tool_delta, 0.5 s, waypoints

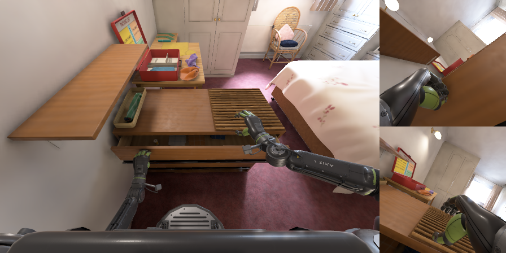R 232 463 406, -27 72 64, 0 -67 75, 60, tips 15 9 125, 21 84 126, 4 85 126, -13 85 121, -28 87 109. L -241 672 359, -1 49 87, 0 87 -49, 0, tips 13 -39 123, 22 -47 123, 4 -47 123, -13 -51 122, -27 -53 109. Base. Head 0 50. Camera 1307, 0 76 64, 100 0 0

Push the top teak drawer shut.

R500500501500500500500t500500500i500501500m500500500r500500500l500500500 L502475544499501500500t500496499i501494502m500497501l500499500 E499500
